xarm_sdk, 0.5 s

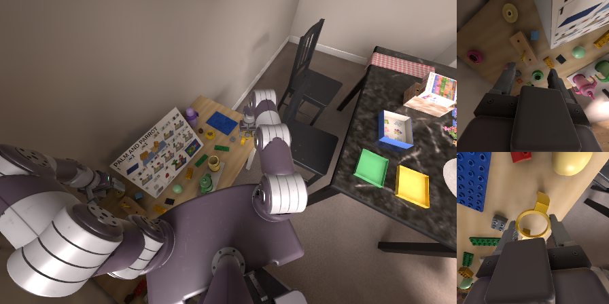R 526 -318 52, 0 0 -100, -27 -96 0, 66. L 330 383 245, 0 -1 -100, 0 -100 1, 68. Base. Camera 4 -20 938, 44 -15 -89, -32 -95 0
right.set_servo_cartesian([525.6, -318.4, 52.2, 180.0, -0.3, -15.6])
right.set_gripper_position(601)
left.set_servo_cartesian([330.2, 382.9, 244.9, 179.7, 0.2, 0.0])
left.set_gripper_position(615)
base.move(0.0, 0.0, 0.0)

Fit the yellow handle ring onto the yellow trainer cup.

right.set_servo_cartesian([513.8, -296.8, 118.4, 180.0, -0.6, -13.8])
right.set_gripper_position(511)
left.set_servo_cartesian([330.3, 382.8, 244.9, 179.7, 0.2, 0.0])
base.move(0.1, 0.0, 0.0)
